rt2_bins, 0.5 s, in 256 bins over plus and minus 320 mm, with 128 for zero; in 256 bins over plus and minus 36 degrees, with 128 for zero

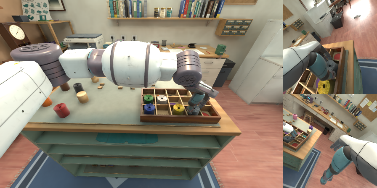R 511 -557 336, 0 0 -100, 100 0 0, 119, tips 21 -14 152, 30 130 154, 6 130 155. L 633 -223 79, 1 -3 -100, -61 79 -3, 47, tips 22 -22 153, 30 -90 154, 5 -90 155. Base. Head 4 38. Camera 261 6 433, 79 6 -61, 7 -100 0

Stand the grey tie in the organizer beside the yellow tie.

0 128 128 128 128 128 128 0 128 128 128 128 128 128 128 128 128 128 128 128 128 128 128 139 128 132 128 128 125 128 128 126 128 128 128 128 128 128
